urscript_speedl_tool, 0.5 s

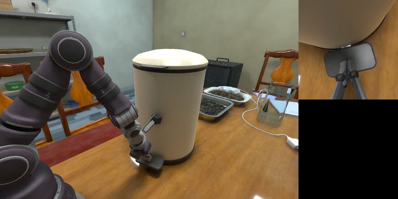R -7 356 351, 20 89 40, 89 0 -45, 0. Camera 422, 0 40 92, 100 0 0

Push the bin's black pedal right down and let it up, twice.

speedl(in_tool([-0.015, 0.000, 0.030, 0.00, 0.00, 0.00]), a=5)
rq_move(255)
